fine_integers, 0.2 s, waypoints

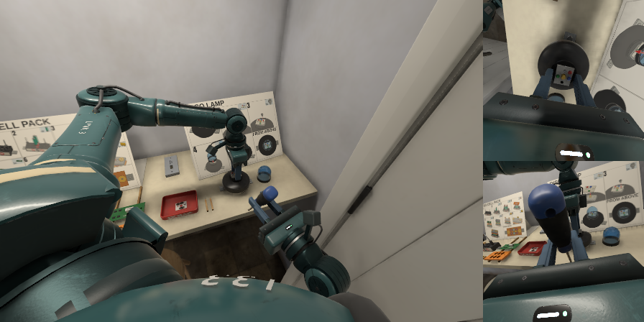R 345 154 140, 41 91 0, 91 -41 0, 27. L 453 304 73, -1 0 -100, 62 78 0, 39. Base. Head 33 40. Camera 100 47 495, 64 42 -64, 55 -83 0
34459,15421,13955,-15131,-9765,-15119,2678,45281,30393,7265,-10340,-29571,33,3950,0,0,0,5832,6993

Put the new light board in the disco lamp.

34440,15401,13995,-15125,-9763,-15129,0,45284,30381,7283,-10342,-29571,44,4473,5,-1,-1,5826,6993
